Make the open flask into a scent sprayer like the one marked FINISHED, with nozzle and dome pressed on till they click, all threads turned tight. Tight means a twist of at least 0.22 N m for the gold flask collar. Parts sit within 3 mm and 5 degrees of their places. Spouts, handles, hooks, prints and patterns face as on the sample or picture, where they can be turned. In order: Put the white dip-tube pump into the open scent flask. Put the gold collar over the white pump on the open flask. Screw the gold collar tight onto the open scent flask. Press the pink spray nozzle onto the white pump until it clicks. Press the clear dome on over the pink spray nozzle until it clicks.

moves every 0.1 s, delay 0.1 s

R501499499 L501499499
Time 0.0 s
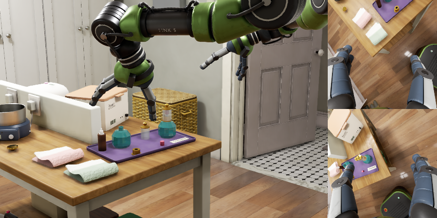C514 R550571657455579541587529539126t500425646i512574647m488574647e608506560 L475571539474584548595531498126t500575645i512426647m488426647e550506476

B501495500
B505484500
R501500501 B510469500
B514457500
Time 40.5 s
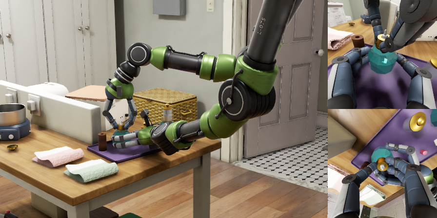C514 R465609628501600500600499504018t500481645i512516647m488516646e567558613 L466621628418524551553500585055t500537645i512465647m488465647e548563525

R500499500500439500500t500496500i500504500m500505500
R500499500500431501500m500504500
R499498500499428501500t500499500i500504500
R499498499499428501500
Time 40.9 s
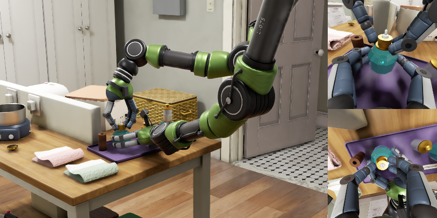C514 R465609628502600501577498564027t500477645i512520647m488521647e563555616 L466621629418524551553501585055t500537645i512465647m488465647e548563526

R499498499499428501500
R500498499499428500500t500504500i500495500m500496500
R500498500499428500500t500505500m500495500
R501498499498435499500t500505500i500494500m500495500
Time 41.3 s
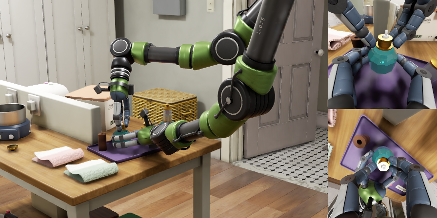C514 R465609629500600502505498600024t500479645i512520647m488520647e551546621 L466621629418524551553501585055t500537645i512465647m488465647e548563526

R501498498498473499500t500505500i500494500m500495500
R501498498499517500500t500499500i500494500m500498500
R502499499500551500500t500501500i500498500m500499500
R502499499500566500500t500506498i500496498m500495498
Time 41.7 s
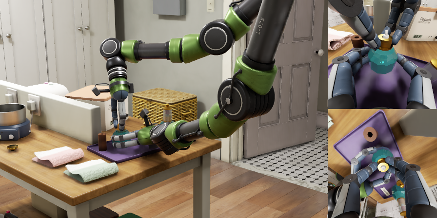C514 R464609629500600501481499598018t500481646i512514648m488518647e542539622 L466621628418524552553501585055t500537646i512465647m488465647e548563526

R502499499500571500500t500510496i500493496m500492497
R502499498500573501500t500512495i500490495m500489496
R502499498500573501500
R502499497500573502500i500489496
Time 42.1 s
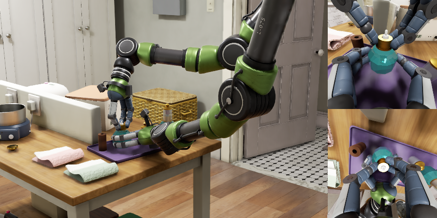C514 R465609629502600501557498582015t500484645i512515647m488517647e556550619 L466621628418524552553501585055t500537645i512465647m488465647e548563526

R501499497500573502500
R500499497500569502500
R500498497500550503500
R499498497500528503500
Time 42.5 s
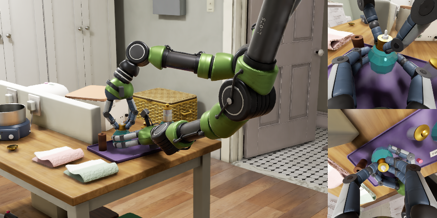C514 R465609629502600501598498517015t500484645i512515647m488517647e565557614 L466620628418524552553501585055t500537645i512465646m488465647e548563525

hold
hold
hold
hold
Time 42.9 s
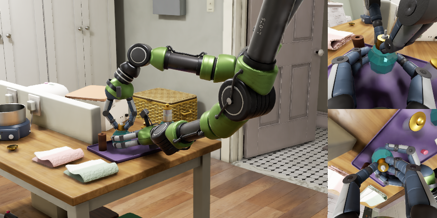C514 R465609629501600501600499502015t500484645i512515647m488517647e567558612 L466621628418524551553500585055t500537646i512465646m488465647e548563525

R501499499500500500500
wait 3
Rt500507498i500494498m500494498
R500498497499498501500t500501500i500499500m500499500
R500498497499479500500t500499500i500501500m500501500
R501499497499457500500t500498500i500503500m500503500
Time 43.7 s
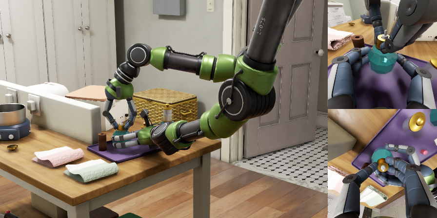C514 R465609629501600501600499502016t500483645i512515647m488517647e567558612 L466621628418524551553500585055t500537646i512465646m488465647e548563525

R501499498499439500500t500497500i500504500m500504500
R500499499499431501500t500496500i500508500m500505500
R499498500499428501500t500495500m500503500
R499498500499428501500t500497500i500504500
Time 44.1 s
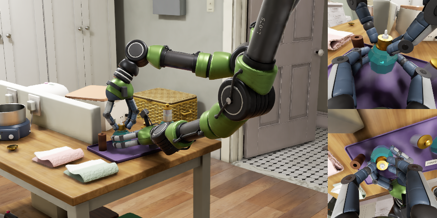C514 R465609628502600501583498556024t500479646i512519647m488521647e563555616 L466621628418524552553501585055t500537646i512465647m488465647e548563526

R499498499498428501500t500499500i500501499
R499498499498428500500t500505500i500494499m500495500
R500498499499428500500
R501497499499435500500t500505500i500495500m500495500
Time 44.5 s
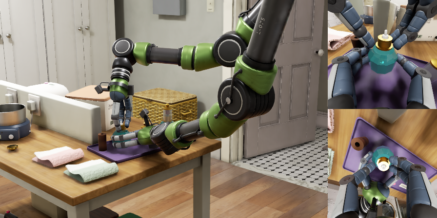C514 R465609629500600501516499599027t500477646i512522647m488521647e550546621 L466621629418524551553501585055t500537646i512465647m488465647e548563526

R501497498499473500500t500505500i500495500m500495500
R501498498499517500500t500505500i500495500m500498500
R501499499500552500500t500501500i500495500m500500499
R502499499500567500500t500503498i500498499m500495498
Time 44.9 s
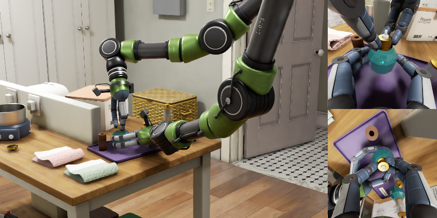C514 R465609629500600501475499597017t500482646i512516647m488518647e543539622 L466621628418524552553501585055t500537646i512465647m488465647e548563526

R502499499500571500500t500508497i500495498m500492498
R502499499499572501500t500512495i500492496m500489496
R501499498500572501500t500512495i500491496
R501499498500573501500
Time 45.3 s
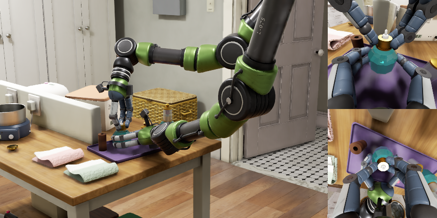C514 R465609629501600501549498587016t500483645i512516647m488517647e556551619 L466621628418524552553501585055t500537646i512465646m488465647e548563526

R501499498500573501500t500511496m500490497
R501499498500569502500t500508497i500493497m500492497
R500499498500550503500t500503499i500497499m500497499
R500499498501524502500t500499500i500501500m500501500
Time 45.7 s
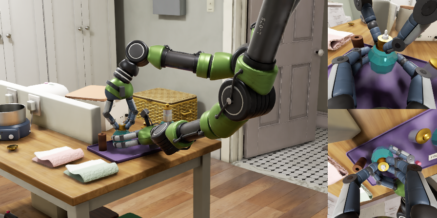C514 R465609629502600500597498524015t500484645i512516646m488516647e565557614 L466620628418524552553501585055t500537646i512465646m488465647e548563525

R500499498500489501500t500498500i500503500m500503500
R501499498500459500500t500497500i500504500m500504500
R500499500500439500500t500497500i500505500m500505500
R500499500500431501500t500497500
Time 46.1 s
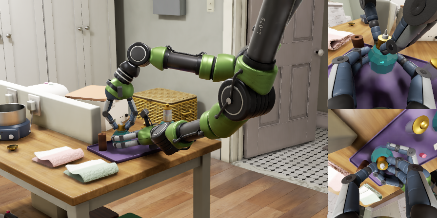C514 R465609628501600500598499520021t500480645i512518646m488519647e566557613 L466621628418524552553501585055t500537646i512465647m488465647e548563526

R499498500499428501500
R499498499499428501500
R499498499498428501500t500499500
R500498499498428500500t500504500i500496500m500495500
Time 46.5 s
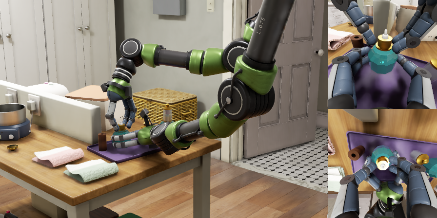C514 R465609629501600501554498584028t500477645i512522647m488522647e557552619 L466621629418524551553501585055t500537646i512465647m488465647e548563526

R500498500499428500500i500495500
R501497499499435500500t500504500i500495500m500495500
R501498498499473500500t500504500i500495500m500495500
R501498498499517500500t500505500i500495500m500495500
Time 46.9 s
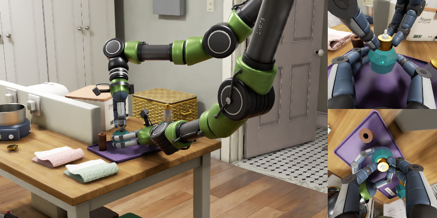C514 R465609629500600501477499597020t500481645i512518647m488518647e543540622 L466621629418524551553501585055t500537646i512465647m488465647e548563526

R501499499500551500500t500499500i500495500m500499500
R502499499500566500500t500502499i500498499m500496498
R502499499500571500500t500507497i500495498m500493497
R502499498499573501500t500512495i500493496m500490496
